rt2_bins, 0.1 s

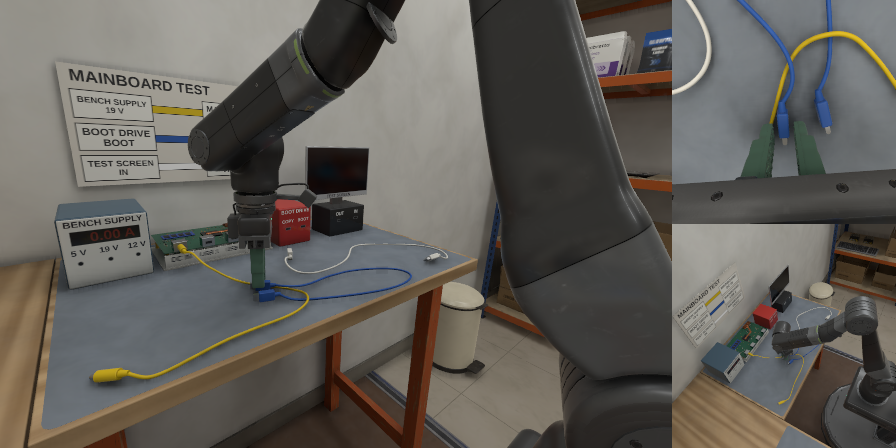R 545 97 25, 0 0 -100, -88 48 0, 19. Base. Camera 68 310 263, 75 -61 -26, -62 -78 3

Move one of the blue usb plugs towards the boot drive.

0 128 128 128 128 128 128 211 128 128 128
